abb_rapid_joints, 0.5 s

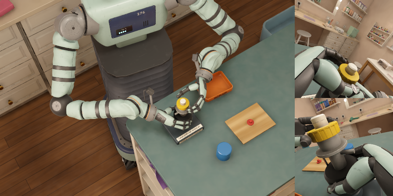R joints 45 35 -49 109 -147 37 -105, 471 64 96, -15 89 -42, 99 17 0, 63, tips 12 3 104, 17 77 105, 3 79 105. L joints 25 38 -20 129 52 -52 106, 471 65 185, 15 -95 -26, -99 -15 0, 56, tips 13 -5 104, 18 -74 105, 4 -73 105. Torso joints 242. Camera 1239 -251 1565, -51 12 -85, 34 94 -7
T_ROB_R: MoveAbsJ [45.4,35.1,-48.9,108.5,-146.8,36.7,-104.8], vmax, fine, tool0;
T_ROB_R: g_MoveTo 62.6;
T_ROB_R: Set_thumb [12.4,2.8,104.3];
T_ROB_R: Set_index [17.0,77.1,105.2];
T_ROB_R: Set_middle [3.0,78.9,105.1];
T_ROB_L: MoveAbsJ [25.4,38.4,-19.9,129.4,51.9,-52.1,106.1], vmax, fine, tool0;
T_ROB_L: g_MoveTo 55.5;
T_ROB_L: Set_thumb [12.5,-5.3,104.2];
T_ROB_L: Set_index [17.9,-73.6,104.8];
T_ROB_L: Set_middle [3.6,-73.4,104.9];
Set_torso [241.9];

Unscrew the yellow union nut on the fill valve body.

T_ROB_R: MoveAbsJ [45.8,35.4,-49.1,108.3,-145.8,36.3,-105.2], vmax, fine, tool0;
T_ROB_R: g_MoveTo 48.0;
T_ROB_R: Set_thumb [15.8,54.7,88.3];
T_ROB_R: Set_index [16.6,41.3,99.3];
T_ROB_R: Set_middle [3.5,59.8,102.7];
T_ROB_L: MoveAbsJ [36.4,45.9,-24.2,129.0,62.3,-65.1,108.3], vmax, fine, tool0;
T_ROB_L: g_MoveTo 54.7;
T_ROB_L: Set_thumb [12.6,-5.9,104.3];
T_ROB_L: Set_index [17.9,-73.1,104.5];
T_ROB_L: Set_middle [3.6,-73.7,104.8];
